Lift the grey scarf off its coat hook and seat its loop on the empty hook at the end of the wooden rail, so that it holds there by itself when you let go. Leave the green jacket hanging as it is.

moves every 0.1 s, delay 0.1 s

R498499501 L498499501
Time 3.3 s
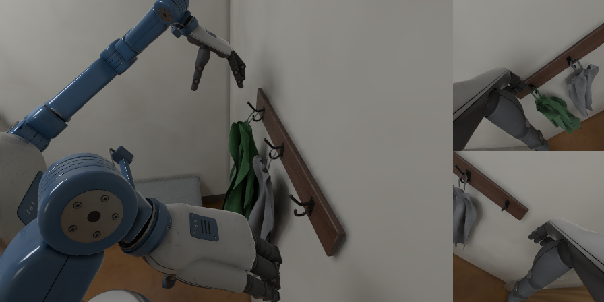C541 R496607299500600500599500516136t521485675i530648677m506649678r482650673l460647646e408614225 L493598458500600500401500484136t521515675i530352677m506351678r482350673l460353646e387593514

R499501506502500500500t500503501i500497501m500496500r500496500l500497501
R500506513506501500500t500507501i500493501m500493500r500493500l500495503
R503513522510503499500t500510501i500490501m500490500r500490500l500493504
R505518530514504499500t500510500i500490500m500490500r500490500
R506521535516504499500t500510500i500491500m500489500r500490500l501494503
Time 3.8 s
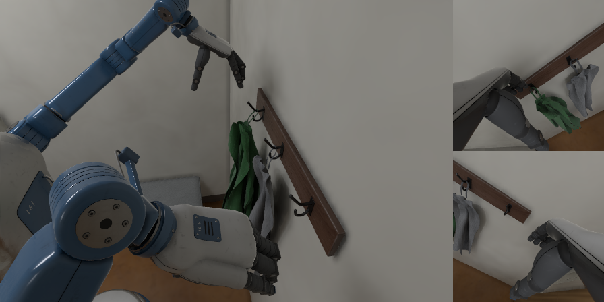C541 R498612306501599511599498513124t521494677i530639678m506640678r482640673l460641649e408617225 L493597458500600500401500484136t521515675i530352677m506351678r482350673l460353646e387593514

R507523536517504499500t500510500i500490500m500489500r500490500l501494503
R507524536518504499500t500510500i500490500m500489500r500490500l500492503
R508523537519505499500t500511500i500490500m500490500r500489500l500492503
R510524537519505499500t500511500i500490500m500490500r500489500l500493503
R511524538518504499500t500511500i500489500m500490500r500489500l500492502
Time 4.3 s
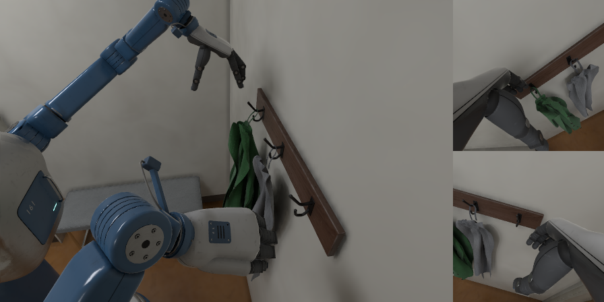C541 R503624326503591540600494504091t521510677i530623678m506623678r482623673l461630654e409626223 L493597458500600500401500484136t521515675i530352677m506351678r482350673l460353646e387593514

R513525538518504499500t500510500i500489500m500489500r500490500l500490501e506520503
R515525539519505499500t500502500i500501500m500499500r500495500l500491499
R518525539519505499500t500506500i500497500m500498500r500495500l500492498
R519525540518505498500t500499500i500497500m500498500r500499500l500506499
R520525540518505498500t500503500m500495500r500497500l500504500
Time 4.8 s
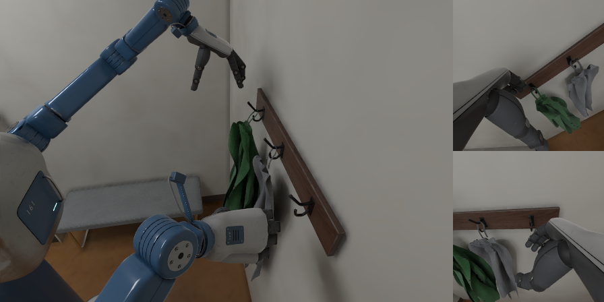C541 R513638350508572569600494494069t521521677i530612678m506613678r482611673l461616655e413639226 L493597458500600500401500484136t521515675i530352677m506351678r482350673l460353646e387593514

R520525540518505498500i500499500m500499500l500499500
R520525538518505499500t501513499i500494499m500497499l500492500
R519524537517505499500t500501500i500498500m500498500l499500500
R516519531514505499500t500501500i500499500m500499500l500499500
R511513523510504499500t499496500m500499500l500497500
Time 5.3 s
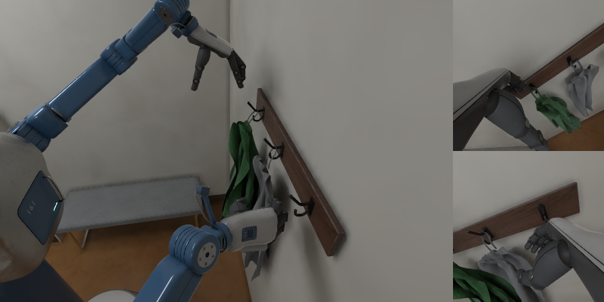C541 R524649370514549586599497486061t522526676i530608678m506609678r482609673l461616655e421654235 L493598458500600500401500484136t521515675i530352677m506351678r482350673l460353646e387593514

R506507513506502499500
R501502505503501499500m500499500
R498499500
hold
hold
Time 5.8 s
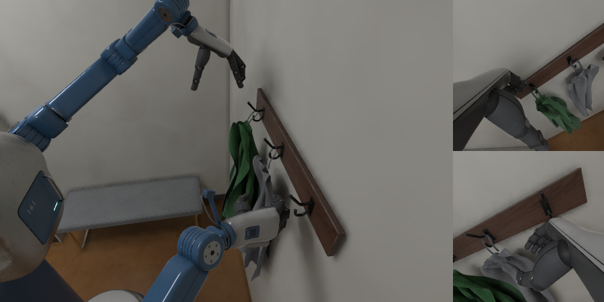C541 R526651374516544589599497484062t521525676i530608678m506608678r482609673l461612655e422657237 L493597459500600500401500484136t521515675i530352677m506351678r482350673l460353646e387593514

R499499501
R499499502
R498498502
hold
hold
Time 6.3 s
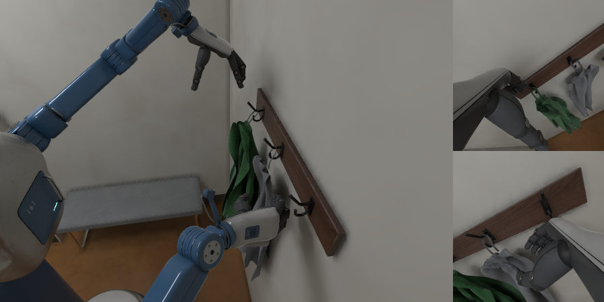C541 R526651374516544589599497484062t521524676i530608678m506608678r482609673l461612655e422657237 L493598459500600500401500484136t521515675i530352677m506351678r482350673l460353646e387593514

R499498501
R506499508
R513500516
R516501525
R513502532e522501531
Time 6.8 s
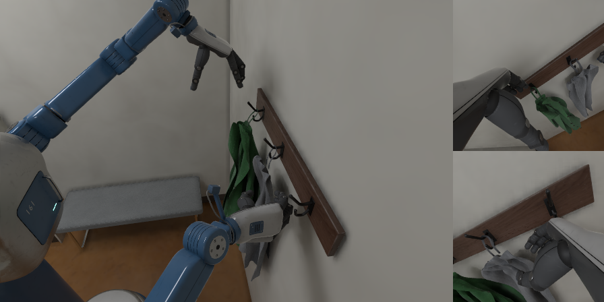C541 R531651380515544589599497485062t521524676i530608678m506608678r482609673l461612655e427658243 L493597458500600500401500484136t521515675i530352677m506351678r482350673l460353646e387593514

R507502536
R501501536t500501500i500498500m500499500r500498500l500499500
R498500531t500505500i500494500m500495500r500495500l500495500
R497499525t500508500i500491500m500492500r500492500l500492500
R497499520t500510500i500490500m500490500r500490500l500490500
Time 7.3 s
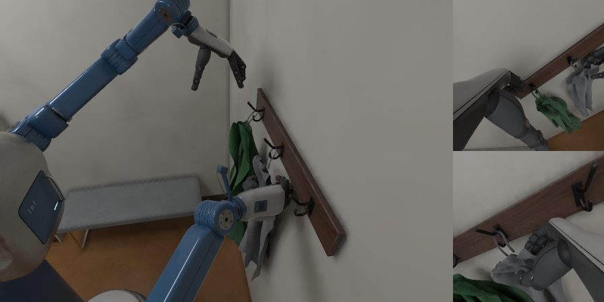C541 R533652396515544589599497484056t521527676i530604678m506605678r482606673l461609655e434659254 L493598459500600500401500484136t521515675i530352677m506351678r482350673l460353646e387593514

R497499518t500510500i500490500m500490500r500489500l500490500
R498500511t500509500i500489500m500489500r500489500l500490500
Rt500509500i500489500m500489500r500501500l500489500
Rt500509500i500489500m500489500r500504500l500489500
Rt500497500i500494500m500495500l501500500
